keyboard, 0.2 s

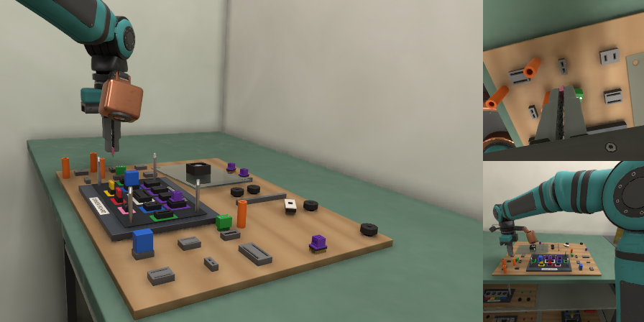R -269 182 841, 0 100 0, 85 0 53, 4. Camera 256, 1 23 97, 100 -5 0

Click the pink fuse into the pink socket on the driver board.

> d15 r15 s37 x4
